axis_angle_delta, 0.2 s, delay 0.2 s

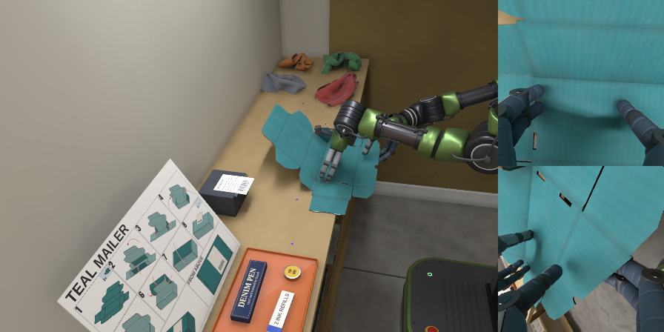R 416 -65 869, 57 38 -73, -56 -47 -68, 45, tips 0 -32 146, 12 30 146, -12 31 146. L 541 39 882, 30 2 -95, -5 -100 -3, 89, tips 0 53 146, 12 -52 147, -12 -52 147. Base. Camera 388 1133 1674, 30 -76 -58, -95 -30 -10

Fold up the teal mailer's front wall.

right position: 0.4 0.5 3.4; gripper: 4.5; thumb: 0.0 0.0 0.0; index: 0.0 0.0 0.0; middle: 0.0 0.0 0.0
left position: -0.3 0.1 -1.2; rotation: 0.67 0.60 -0.43 1.0; gripper: 9.2; thumb: 0.0 0.4 -0.1; index: 0.0 0.0 0.0; middle: 0.0 0.1 0.1
base: 0.0 0.0 0.0
